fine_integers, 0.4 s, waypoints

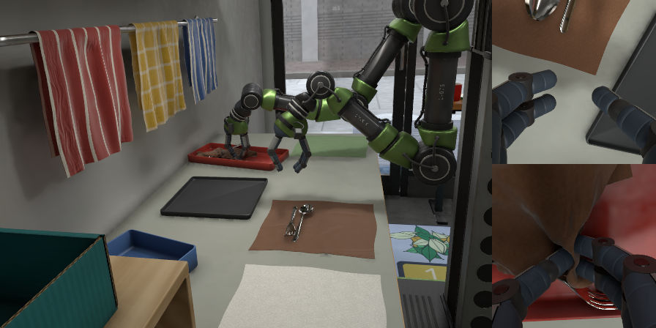R 686 -114 23, 0 0 -100, -98 21 0, 0, tips 0 -9 147, 12 7 148, -12 7 148. L 450 225 112, 9 0 -100, 96 28 8, 30, tips 0 24 145, 12 -23 146, -12 -23 147. Base. Camera 284 1332 515, 24 -91 -33, -97 -23 -6
68643,-11360,2325,19721,-24437,18,0,0,-875,14659,1152,654,14810,-1151,729,14804,44961,22482,11194,18488,24553,853,2984,0,2420,14542,1152,-2289,14640,-1152,-2258,14658,0,0,0

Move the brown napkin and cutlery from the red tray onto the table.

68170,-11210,4071,19718,-24416,-2,0,0,796,13876,1151,-795,14181,-1152,-548,14236,44987,22467,11189,18487,24551,857,2960,0,2442,14537,1151,-2300,14635,-1151,-2269,14653,11,-4,-1
